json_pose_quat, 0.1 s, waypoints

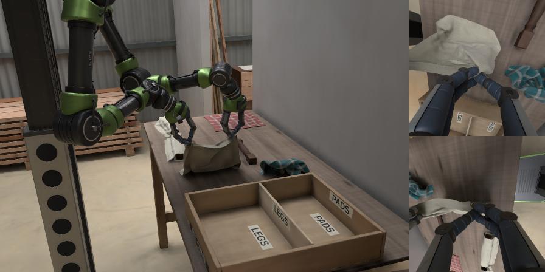R 357 -46 184, 28 0 -96, -96 0 -28, 0, tips 0 -5 145, 12 5 147, -12 3 146. L 535 -30 183, -15 -2 -99, 98 10 -15, 0, tips 0 6 146, 12 -5 147, -12 -6 147. Base. Camera 103 -1332 685, 23 91 -35, 97 -26 -4
{"right": {"position": [0.357, -0.046, 0.184], "rotation": [0.101, -0.700, 0.699, -0.100], "gripper": 0.000, "thumb": [0.000, -0.005, 0.145], "index": [0.012, 0.005, 0.147], "middle": [-0.012, 0.003, 0.146]}, "left": {"position": [0.535, -0.030, 0.183], "rotation": [0.050, -0.669, -0.739, 0.056], "gripper": 0.000, "thumb": [0.000, 0.006, 0.146], "index": [0.012, -0.005, 0.147], "middle": [-0.012, -0.006, 0.147]}, "base": [0.000, 0.000, 0.000]}

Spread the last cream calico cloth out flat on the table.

{"right": {"position": [0.356, -0.065, 0.164], "rotation": [0.118, -0.695, 0.699, -0.116], "thumb": [0.000, 0.002, 0.142], "index": [0.012, -0.002, 0.144], "middle": [-0.012, 0.000, 0.144]}, "left": {"position": [0.534, -0.051, 0.163], "rotation": [0.054, -0.658, -0.749, 0.061], "thumb": [0.000, -0.003, 0.142], "index": [0.012, 0.001, 0.145], "middle": [-0.012, 0.001, 0.145]}, "base": [0.000, -0.001, 0.000]}
